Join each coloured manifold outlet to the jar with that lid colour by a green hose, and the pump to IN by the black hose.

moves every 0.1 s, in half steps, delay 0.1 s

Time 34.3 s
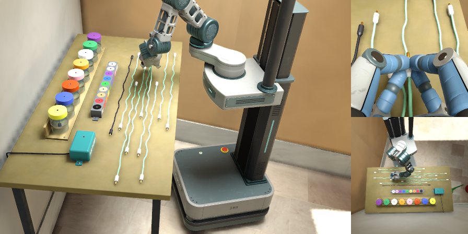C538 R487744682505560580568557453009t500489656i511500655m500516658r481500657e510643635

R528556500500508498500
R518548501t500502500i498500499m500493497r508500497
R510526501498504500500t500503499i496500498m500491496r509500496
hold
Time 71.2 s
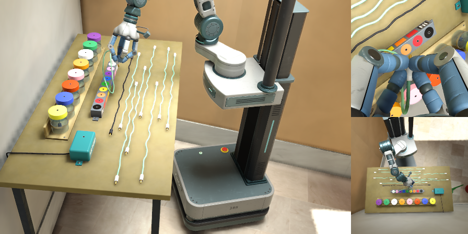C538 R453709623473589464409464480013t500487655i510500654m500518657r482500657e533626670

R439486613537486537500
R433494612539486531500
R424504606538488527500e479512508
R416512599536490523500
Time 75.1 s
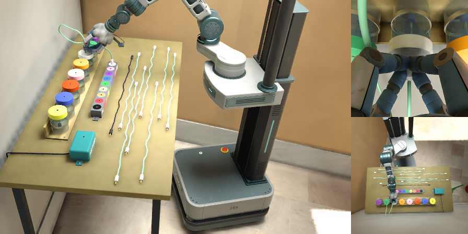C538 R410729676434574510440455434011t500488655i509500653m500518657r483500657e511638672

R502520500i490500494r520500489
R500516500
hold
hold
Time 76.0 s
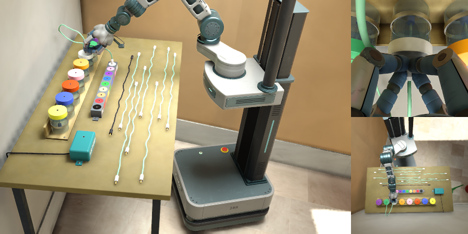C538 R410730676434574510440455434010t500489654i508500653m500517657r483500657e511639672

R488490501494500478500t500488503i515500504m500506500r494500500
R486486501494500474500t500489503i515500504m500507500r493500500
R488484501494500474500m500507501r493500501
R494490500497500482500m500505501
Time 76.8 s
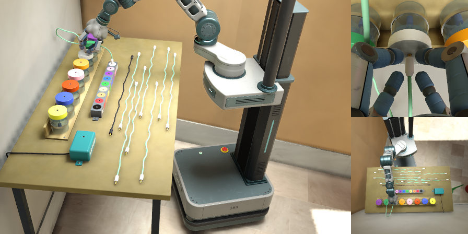C538 R408728677451587506431465436031t500476657i524500657m500525657r475500657e506640672

hold
R500502500t500509500i491500500m500491500r509500500
R500504500t500512500i489500500m500488500r511500500
R500506500t500508500i492500500m500491500r508500500
R502508500t500504496i492500495m500490494r509500494
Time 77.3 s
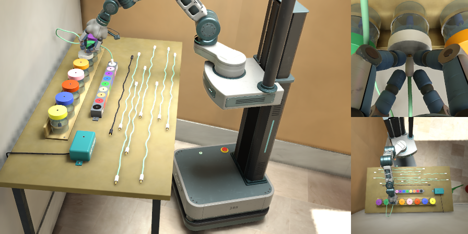C538 R408728677450587506431465436018t500483658i518500657m500520658r480500658e505640672

R502514500t500511491i480500486m500476484r523500484
R504518500t500519485i470500475m500464472r536500473
R506520500t500516489i475500480
R506524500t500516490i475500481m500465474r536500475
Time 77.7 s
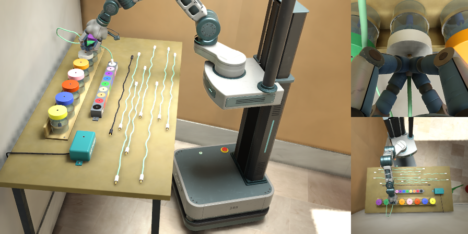C538 R408728677449586506432464436007t500490652i508500651m500516656r483500656e505640672

R504530498t500518488i473500478m500462471r539500471
R504536498
R504538500e492518505
R504540500m500463471
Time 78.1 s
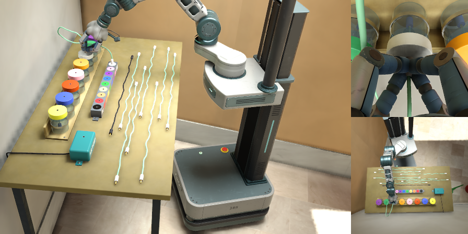C538 R408730676448585506432464436006t500491652i508500651m500515655r483500656e505641672

hold
hold
R504536500
R504520500
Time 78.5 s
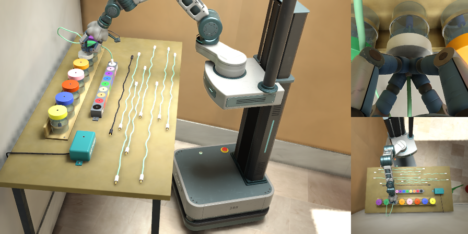C538 R408730676447585506433463436006t500491652i507500651m500515655r483500656e505642673

R504502500
R504494500
R504492500
R504496500
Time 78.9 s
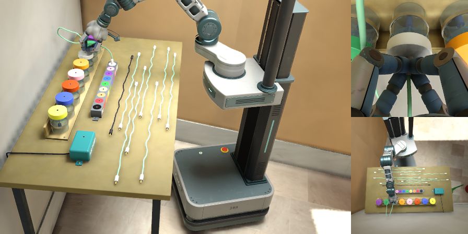C538 R408729676450586506432465436005t500491652i508500651m500515655r483500656e506641673

R504502500m500464472
hold
hold
R500500500t500517489i473500479m500465473r537500472
R500498498t500510494i482500487m500474482r529500481
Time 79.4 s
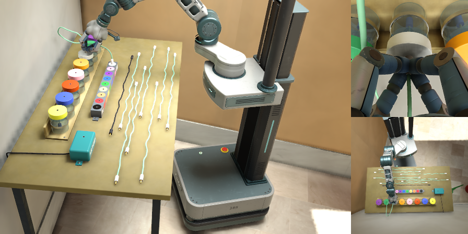C538 R408729676450586506432465436005t500491652i508500651m500514655r484500656e506641673

R516486499t500496502i501500500m500493496r509500495
R538474497502498500500t500486505i515500506m500508502r494500501
R574462494514488501500t500486505i516500506m500511503r491500502
R598456490528476502500m500512503r490500502
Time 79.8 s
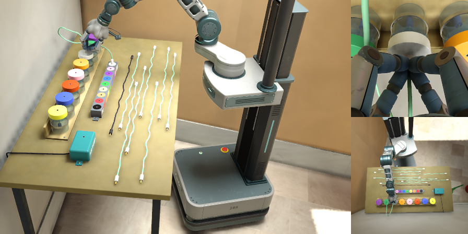C538 R411727676450587506432465436011t500485654i512500653m500515655r484500655e508639673

R604466492540466499500m500506501r495500501
R600478492550462494500
R590488493553462488500
R582492494555462482500m500499500
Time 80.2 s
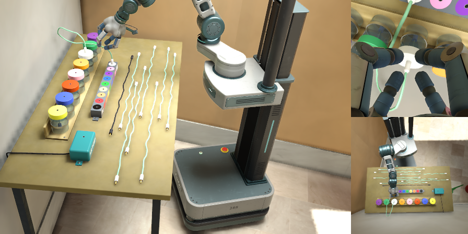C538 R431720674448584517448485416031t500476657i524500657m500525657r475500657e526629670

R576496494554462476500
R572500494552464472500
R568502493550468468500
R566504493549470464500
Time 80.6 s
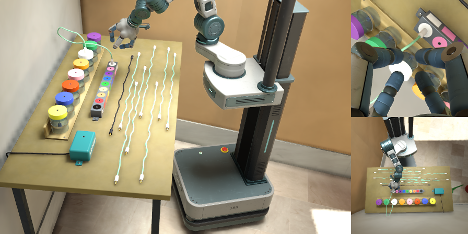C538 R447719674454582535473524407030t500475658i524500657m500524657r475500657e533626666

R564510493547470458500
R562516495545472454500
R558524493542476451500
R552534492542478449500
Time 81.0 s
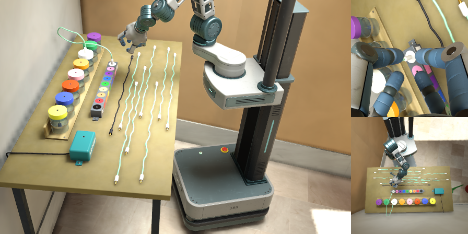C538 R461720673467579552505556417030t500475658i524500657m500524657r475500657e531626658

R547544486538480445500
R541552485536482445500e437546417
R537562487532484443500
R534570493530486443500
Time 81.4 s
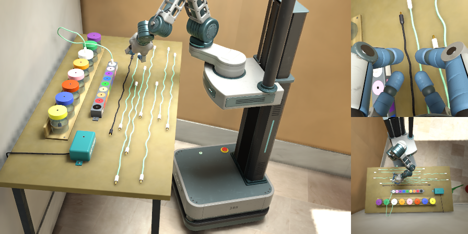C538 R471729671486571569540567438030t500475658i524500657m500524657r475500657e520632643

R522568504522490452500
R511558513515494465500
R505536516507496481500
hold
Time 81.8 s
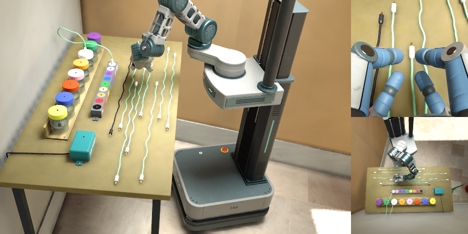C538 R477742672503560580566558453030t500475658i524500657m500524657r475500657e506645629

hold
hold
hold
R501514518494502500500t500511500i489500500m500489500r511500500
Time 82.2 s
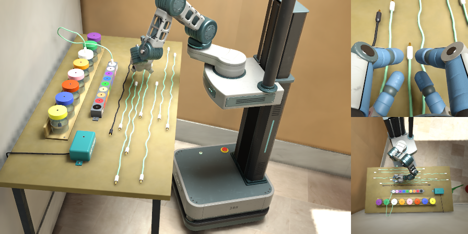C538 R477744672504560580568557454030t500475658i524500657m500524657r475500657e505646628

R501528536486502501500t500503499i496500499m500496499r504500499
R502542548482500501500t500504500i496500500m500497500r503500500
R503546544482500501500t500505500i495500500m500496500r505500500
R502544528t500504500i496500500m500496500r504500500
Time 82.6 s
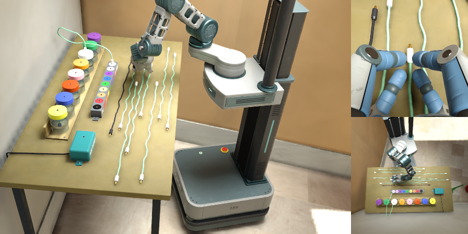C538 R477749678504566575568553449019t500481657i519500657m500519657r480500657e504646634

R501534514t500504500i496500500m500496500r504500500
R500520502t500502499i497500499m500498499r503500499
R500506500t500505498i493500497m500494497r507500497
Rt500501499i498500499m500499499r501500499
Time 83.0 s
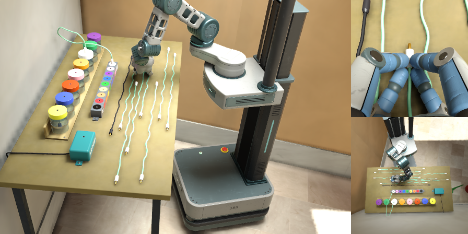C538 R478756682504569572567551447010t500486657i514500657m500515657r485500657e502649637

Rt500503499i495500498m500495498r505500498
R500500500t500504498i493500496m500492496r508500496
hold
R500498500t500499499i499500498m500497498r503500498
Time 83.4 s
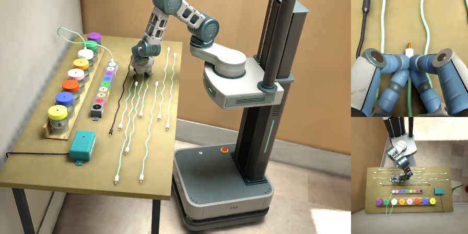C538 R478756682504569572567551447006t500489656i511500656m500513656r486500656e502649637

R500496500t500492501i508500501m500505500r495500500
R500494502t500487502i513500502m500511502r490500501
R500494506i512500502m500511501r489500501
R502494520r493500501
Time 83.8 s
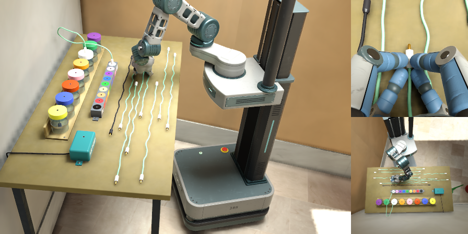C538 R478756682504569572567551447017t500481657i517500656m500517656r482500656e502648638

R502494530m500503500
R502504526
R499512512
R500512502
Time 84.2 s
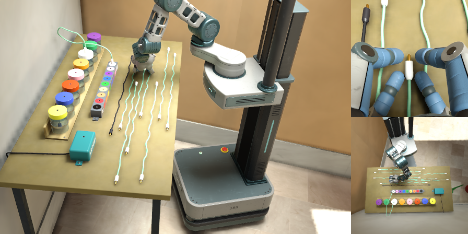C538 R478755687504569572567551447030t500476658i524500657m500524657r476500657e502648641

R500508502m500502501
Rm500503502
Rm500504503r496500502
Rm500505503r495500502
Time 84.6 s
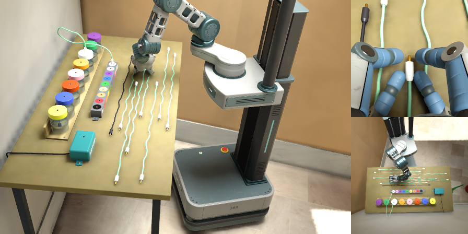C538 R478756687504569572567551447027t500476658i524500657m500522656r478500656e501648641

R500508502t500511500i489500500m500493502r507500502
R498510502500498500500t500503499i496500499m500499500r501500500
R498512500t500507497i491500496m500493497r507500497
Rt500504497i492500496m500493496r507500496
